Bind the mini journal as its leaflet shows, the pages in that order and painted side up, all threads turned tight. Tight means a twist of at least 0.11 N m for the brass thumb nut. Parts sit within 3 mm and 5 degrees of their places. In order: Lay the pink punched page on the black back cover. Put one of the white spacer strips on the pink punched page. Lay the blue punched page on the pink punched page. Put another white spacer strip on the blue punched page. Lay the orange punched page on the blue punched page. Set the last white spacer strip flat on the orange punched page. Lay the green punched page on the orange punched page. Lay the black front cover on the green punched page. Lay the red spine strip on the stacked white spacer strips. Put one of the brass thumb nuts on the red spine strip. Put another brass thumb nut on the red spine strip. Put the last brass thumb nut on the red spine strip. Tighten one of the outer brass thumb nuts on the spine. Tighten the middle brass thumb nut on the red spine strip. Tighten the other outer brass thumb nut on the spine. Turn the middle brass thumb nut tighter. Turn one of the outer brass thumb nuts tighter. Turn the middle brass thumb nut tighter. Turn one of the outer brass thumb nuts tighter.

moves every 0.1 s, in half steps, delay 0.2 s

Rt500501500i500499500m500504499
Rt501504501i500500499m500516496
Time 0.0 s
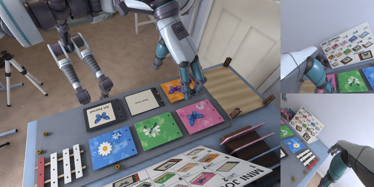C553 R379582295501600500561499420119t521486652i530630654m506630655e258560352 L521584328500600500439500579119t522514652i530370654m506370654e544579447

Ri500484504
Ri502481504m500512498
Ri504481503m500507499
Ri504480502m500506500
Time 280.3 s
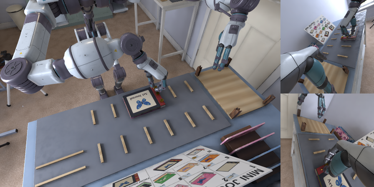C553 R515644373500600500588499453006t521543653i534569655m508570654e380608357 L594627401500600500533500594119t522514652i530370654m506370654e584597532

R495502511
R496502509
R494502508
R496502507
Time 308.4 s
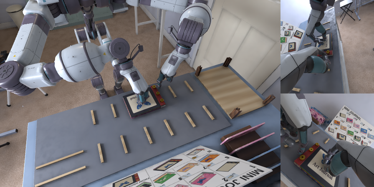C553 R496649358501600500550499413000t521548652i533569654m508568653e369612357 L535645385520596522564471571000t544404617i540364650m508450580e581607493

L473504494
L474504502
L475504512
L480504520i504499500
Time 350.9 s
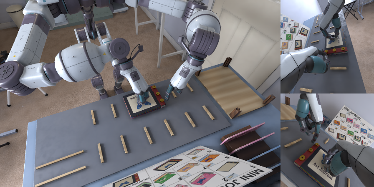C553 R496649358501600500550499413000t521548652i533569654m508568653e369612357 L544645366520596522564471571000t544404617i540364649m508450580e576607478

L502504497
hold
L501504496
L491504484
L481504475
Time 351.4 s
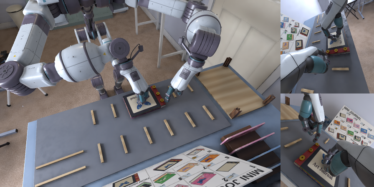C553 R496649358501600500550499413000t521548652i533569654m508568653e369612357 L544645365520596522564471571000t544404617i540364649m508450580e576607476

L470504480
L465504491
L468504508
L474504521
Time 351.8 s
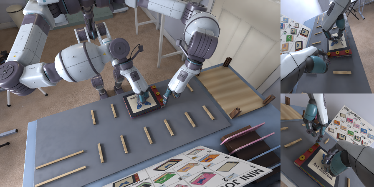C553 R496649358501600500550500413000t521548652i533569654m508568653e370612357 L540645361520596522564470571000t544404617i540364649m508450580e574607472

L485504533
L499504538i504505502
L518504534i503506503e514494536
L532502524i501507503
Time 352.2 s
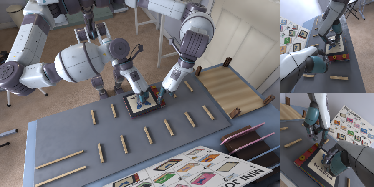C553 R496649358501600500550500413000t521548652i533569654m508568653e370612357 L534645365520596521563471572000t544404617i539358647m508450580e575608474

L538502508i499502501
L537504496i498500500
L530504479
L521504468
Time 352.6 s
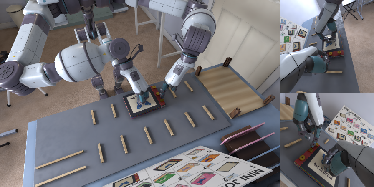C553 R496649358501600500550499413000t521548652i533569654m508568653e369612357 L539645371520596521564471571000t544404617i542365650m508450580e577607481

L509502461
L497502462
L481504468
L471504478
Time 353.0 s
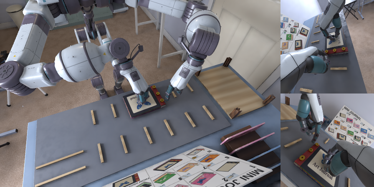C553 R496649358501600500550499413000t521548652i533569654m508568653e369612357 L544645366520596522564471571000t544404617i540365650m508450580e576608477

L466504494
L468504508e502496504
L474504521i502499499
L485504533
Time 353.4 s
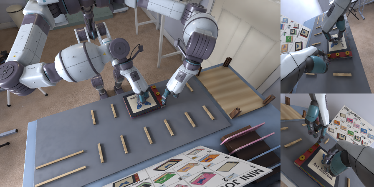C553 R496649358501600500550500413000t521548652i533569654m508568653e370612357 L538645361520596522564470571000t544404617i538365650m508450580e574608472

L501504539i504504501
L517504535i503506502
L532504524
L537504510i500502501
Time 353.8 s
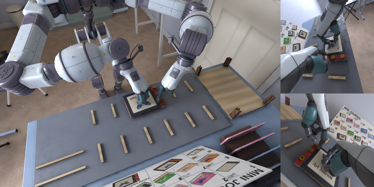C553 R496649358501600500550500413000t521548652i534569654m508568653e369612357 L534645367520596521564471571000t544404617i541359647m508450580e576608476

L536504493i499500501
L532504481
L521502468i499500500
L511502462
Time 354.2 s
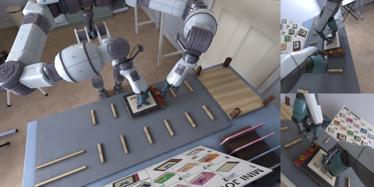C553 R496649358501600500550499413000t521548652i533569654m508568653e369612357 L541645370520596521564471571000t544404617i541364650m508450580e577608481

L494502462e489494466
L481504468e490494472
L473504480
L467504492
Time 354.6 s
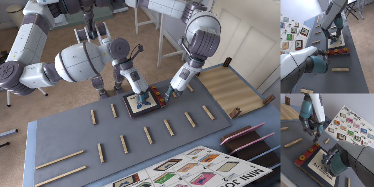C553 R496649358501600500550499413000t521548652i533569654m508568653e369612357 L543645364520596522564471571000t544404617i540364650m508450580e575607475

L468504508
L471504522
L485504533
L501504539i504504502
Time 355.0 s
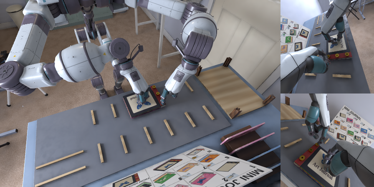C553 R496649358501600500550500413000t521548652i533569654m508568653e370612357 L537645362520596522563470572000t544404617i537363649m508450580e574607472

L518504534i502506502
L531504525i500506503
L538504508i499502501
L538504494i499500500
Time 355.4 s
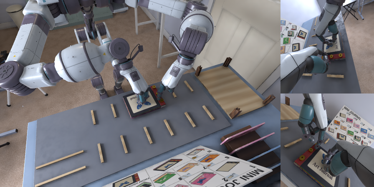C553 R496649358501600500550499413000t521548652i533569654m508568653e369612357 L536645369520596521564471571000t544404617i541363649m508450580e576608478

L530504479i499499499
L523504469e494490479
L510502463e491492470
L497502462e487498465
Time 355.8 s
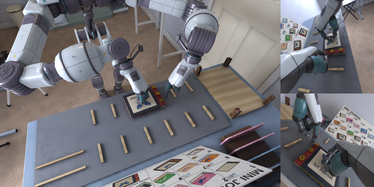C553 R496649358501600500550499413000t521548652i533569654m508568653e369612357 L543645369520596521564471571000t544404617i540365650m508450580e577608480

L479506467e487504470
L471504478e491498477
L466504494e495504489
L468502508e501504503
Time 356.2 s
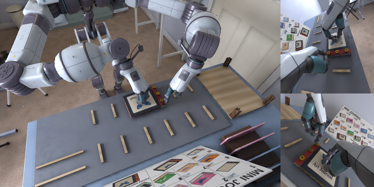C553 R496649358501600500550499413000t521548652i533569654m508568653e370612357 L542645362520596522564471571000t544404617i540364649m508450580e575607473

L474502521e506502516
L483504532
L502504537i504504502
L517504535i503505502
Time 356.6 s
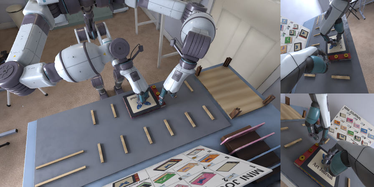C553 R496649358501600500550500413000t521548652i533569654m508568653e370612357 L535645363520596521563471572000t544404617i537360648m508450580e574607473

L532504524i501506503
L537504510i500503501
L538504494i499501500
L532504481
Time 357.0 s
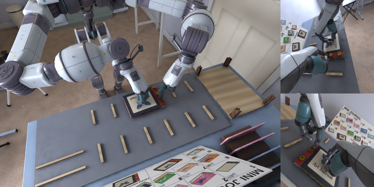C553 R496649358501600500550499413000t521548652i533569654m508568653e369612357 L537645370520596521564471571000t544404617i542363649m508450580e577608480

L521502468i499499500
L512502464i499499500
L505502474
hold
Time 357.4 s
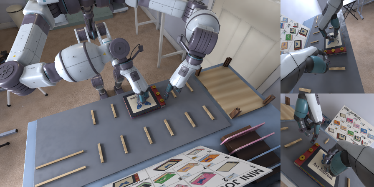C553 R496649358501600500550499413000t521548652i533569654m508568653e369612357 L544645368520596522564471571000t544404617i541364650m508450580e576608478

L502504497
L502504497
L501504496
L491504484
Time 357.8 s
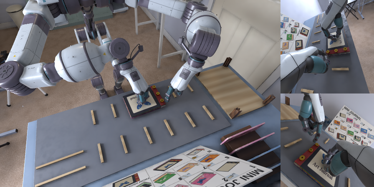C553 R496649358501600500550499413000t521548652i533569654m508568653e369612357 L544645365520596522564471571000t544404617i540364650m508450580e575608476

L481504475e493494478
L471504478
L467504492
L468504508
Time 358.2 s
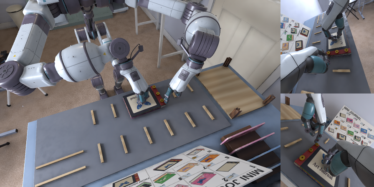C553 R496649358501600500550499413000t521548652i533569654m508568653e369612357 L542645362520596522564471571000t544404617i540364650m508450580e575607473

L473504523
L485502533
L502504537i504505502
L518504534i503507503
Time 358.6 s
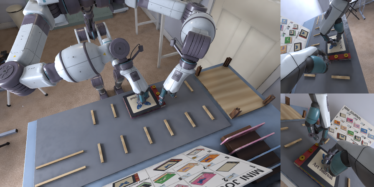C553 R496649358501600500550500413000t521548652i533569654m508568653e370612357 L535645363520596521563471572000t544404617i537360648m508450580e574608473

L531504525i501507503
L536504507i499502501
L538504494i499499500
L532504481i499498499
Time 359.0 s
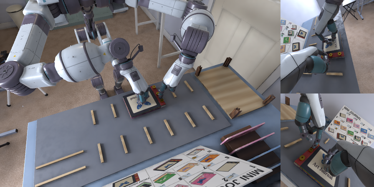C553 R496649358501600500550499413000t521548652i533569654m508568653e369612357 L537645370520596521564471571000t544404617i542365650m508450580e577608480

L523504469i499499499
L508504462e489492469
L495502461
L481502468
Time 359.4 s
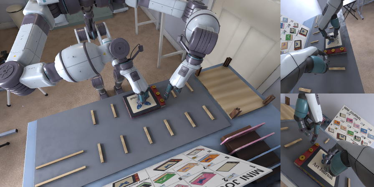C553 R496649358501600500550499413000t521548652i533569654m508568653e369612357 L544645368520596522564471571000t544404617i541364650m508450580e576608478

L473506480
L468504493
L468502508
L473504523i502499500
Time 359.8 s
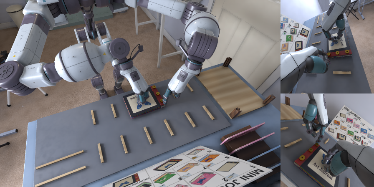C553 R496649358501600500550499413000t521548652i533569654m508568653e369612358 L540645361520596522564470571000t544404617i540364649m508450580e574607472

L483504532
L502504537
L517504535i503507503
L529504524i501507503
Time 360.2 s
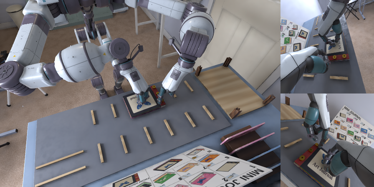C553 R496649358501600500550500413000t521548652i533569654m508568653e369612357 L534645365520596521563471572000t544404617i539358647m508450580e575608474

L537504510i500503501
L538504494i499500500
L535504480e498494492
L521502468i499499499e494492477
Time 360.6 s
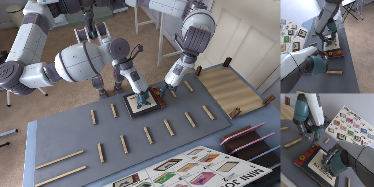C553 R496649358501600500550499413000t521548652i533569654m508568653e369612358 L539645371520596521564471571000t544404617i542365650m508450580e577608480

L508502462e491492470
L494504462e488498468
L482504466
L473504480
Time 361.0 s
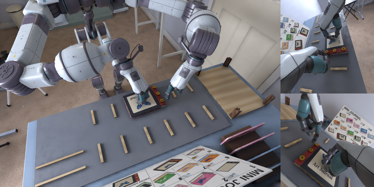C553 R496649358501600500550499413000t521548652i533569654m508568653e369612357 L544645366520596522564471571000t544404617i540365650m508450580e576607477

L466504494
L468504508
L472504520i502500500
L485504533i503501501
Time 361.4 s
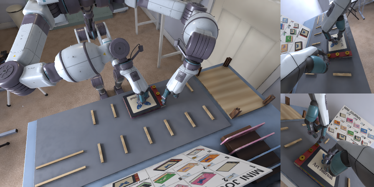C553 R496649358501600500550500413000t521548652i533569654m508568653e369612358 L539645361520596522564470571000t544404617i538365650m508450580e574607472

L501504539i504503502
L518504534i503505502
L531504525i501507503
L537504510i500503501
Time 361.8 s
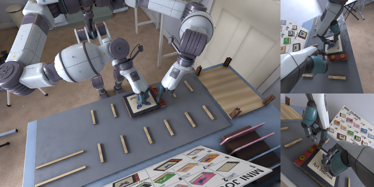C553 R496649358501600500550500413000t521548652i534569654m508568653e369612358 L534645367520596521563471572000t544404617i541359648m508450580e575608476

L538504494i499500500
L532502478e498492489
L523502469e494492477
L510502463i499500500e489498469
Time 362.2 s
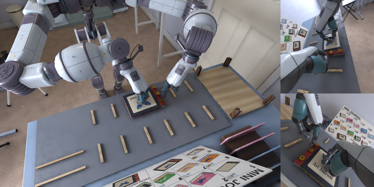C553 R496649358501600500550499413000t521548652i533569654m508568653e369612358 L541645370520596521564471571000t544404617i541365650m508450580e577608481

L496504463e488500468
L481504468e488498471
L471504478
L466504494
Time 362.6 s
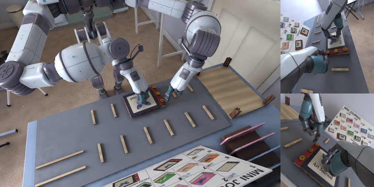C553 R496649358501600500550499413000t521548652i533569654m508568653e369612357 L543645364520596522564471571000t544404617i540364650m508450580e575607475

L468504508
L474504521
L483504532
L502504537i504504502
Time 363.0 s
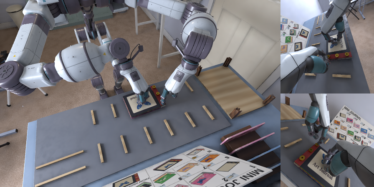C553 R496649358501600500550500413000t521548652i533569654m508568653e370612357 L537645362520596522563470572000t544404617i536363649m508450580e574608472

L517504535i503506502
L531504525i501507503
L537504510
L538504494i499500500
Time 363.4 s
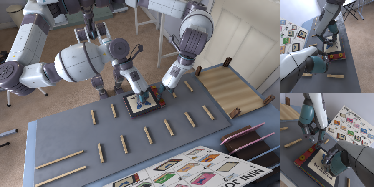C553 R496649358501600500550499413000t521548652i533569654m508568653e369612358 L536645369520596521564471571000t544404617i541362649m508450580e576608478

L533502479
L521502468e494492477
L512504464
L505504474
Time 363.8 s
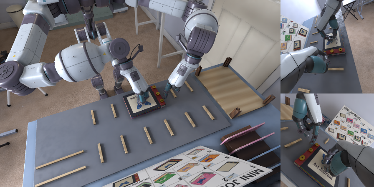C553 R496649358501600500550499413000t521548652i533569654m508568653e369612358 L543645369520596521564471571000t544404617i541365650m508450580e577608480

hold
hold
hold
hold
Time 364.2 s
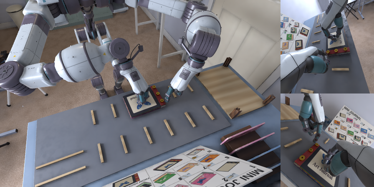C553 R496649358501600500550500413000t521548652i533569654m508568653e370612357 L544645364520596522564470571000t544404617i540364650m508450580e576607476

L493504486
L482502476
L472502477
L467504488
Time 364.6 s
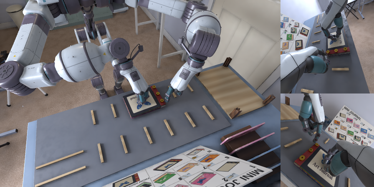C553 R496649358501600500550499413000t521548652i533569654m508568653e369612357 L544645364520596522564471571000t544404617i540364650m508450580e575607475

L469504503
L473504518i501499500
L481504528
L493504536
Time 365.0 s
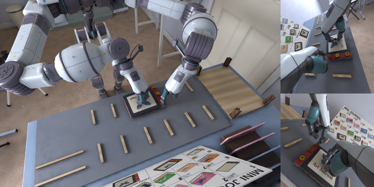C553 R496649358501600500550500413000t521548652i533569654m508568653e370612357 L537645362520596522563470571000t544404617i537364650m508450580e574608472

L508504534i504505502
L524504528i502506502e514490533
L532504517i501504501e511490524
L536502504i499501500
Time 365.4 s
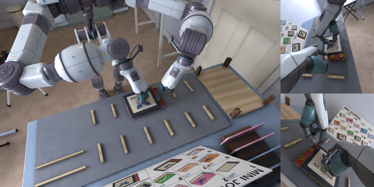C553 R496649358501600500550499413000t521548652i533569654m508568653e369612357 L535645368520596521564471571000t544404617i541361649m508450580e576609477

L534504489
L530502477
L518504469
L510502466
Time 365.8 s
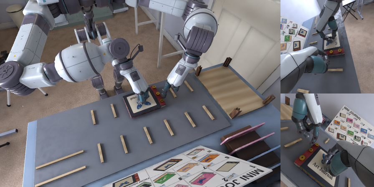C553 R496649358501600500550499413000t521548652i533569654m508568653e369612357 L542645370520596521564471571000t544404617i541365650m508450580e577607481

L504504476
hold
hold
hold
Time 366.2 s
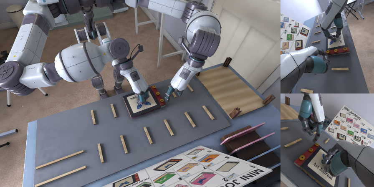C553 R496649358501600500550499413000t521548652i533569654m508568653e370612357 L544645364520596522564471571000t544404617i540364649m508450580e576607476

hold
L502490497
L502478497
L502472497
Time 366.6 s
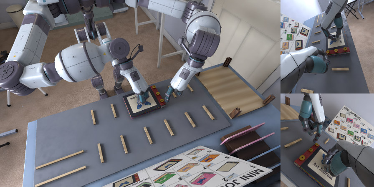C553 R496649358501600500550499413000t521548652i533569654m508568653e369612357 L544645365520596522564471571000t544404617i540364649m508450580e576607476

L502476497
L502486497
hold
hold
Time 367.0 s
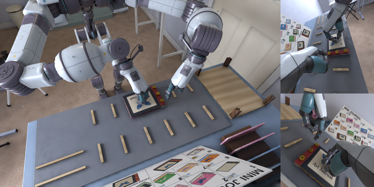C553 R496649358501600500550499413000t521548652i533569654m508568653e369612357 L544639365520596521564471571000t544404617i540364649m508450580e576605475

hold
Lt500508509i499501501m500501505
Lt496534529i497503503m500500527
Lt489567538i495505504m500468564
Lt484596525i494509504m501428566
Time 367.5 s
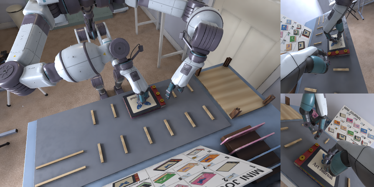C553 R496649358501600500550499413000t521548652i533569654m508568653e369612357 L544639365520596522564471571000t544408622i540364650m508451583e576605475

Lt483576508i496504502m502430544
Lt487544497m502455512
Lt492518496m501477500
hold
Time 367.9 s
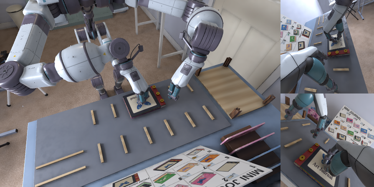C553 R496649358501600500550499413000t521548652i533569654m508568653e369612357 L544639365520596522564471571104t527503655i534371654m509386655e576605475

hold
Lt499497501i500504501m500502500
L499504497t500493501i500508501m500508500
L498502496499500502500t500490501i500510501m500511500
